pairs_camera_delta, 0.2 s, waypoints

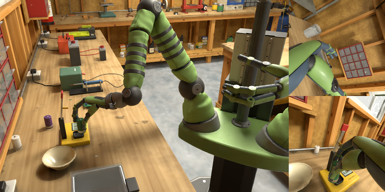R -255 110 1030, -53 78 32, -75 -61 23, 33, tips 15 19 147, 23 67 144, 6 67 144. L 221 -57 616, -88 -26 39, 46 -62 63, 118, tips 15 27 141, 23 -110 144, 6 -110 144. Camera 680, -1 -89 -45

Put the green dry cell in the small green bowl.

R: position x=-21 y=+14 z=-45 rotation rx=+0.0 ry=-10.7 rz=-5.5 grip=-15 thumb thumb_x=+1 thumb_y=+14 thumb_z=+0 index index_x=-1 index_y=-9 index_z=-3 middle middle_x=+0 middle_y=-6 middle_z=-2 | L: position x=+0 y=+0 z=+0 rotation rx=-0.1 ry=+0.0 rz=+0.0
